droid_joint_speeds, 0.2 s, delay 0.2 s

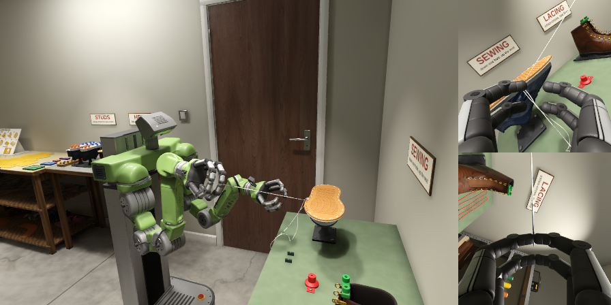R joints 20 19 80 76 26 -102 8, 571 -404 1183, 90 -43 0, 18 37 91, 0, tips 18 -7 130, 18 5 131, -18 6 130, -18 -6 130. L joints -20 -2 63 84 18 -64 71, 658 -21 990, 93 -36 0, -29 -75 -59, 22, tips 18 19 130, 18 -19 131, -18 -19 130, -18 19 130. Torso joints 397. Base. Camera 890 -1037 1444, -40 89 -24, 92 40 -5

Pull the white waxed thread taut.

[0.90, 0.57, -0.01, -0.63, 0.87, 0.07, -0.13, 1.00, 0.000, 0.000, 0.000, 0.000, 0.000, 0.000, 0.000, 0.000, 0.000, 0.000, 0.000, 0.000, -0.14, 0.22, -0.01, -0.13, -0.01, -0.09, -0.79, 0.83, 0.000, 0.000, 0.000, 0.000, 0.000, 0.000, 0.000, 0.000, 0.000, 0.000, 0.000, 0.000, 0.000, 0.000, 0.000, 0.00]
